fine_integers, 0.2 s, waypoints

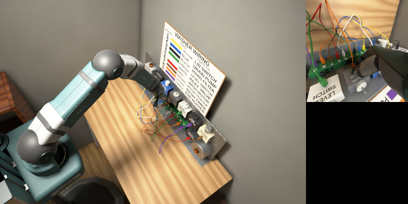R 712 -8 189, 61 -54 -58, 5 75 -65, 1, tips 17 35 124, 16 58 126, 7 45 63. Base. Camera 110 -424 1134, 44 40 -80, 73 -68 7
71226,-826,18926,-2425,23342,-8931,133,1696,3524,12417,1574,5815,12587,654,4499,6290,0,0,0

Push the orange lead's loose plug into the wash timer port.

71409,-900,18914,-2409,23320,-8952,713,1796,3024,12417,1574,6215,12587,648,4496,6273,-17,0,3
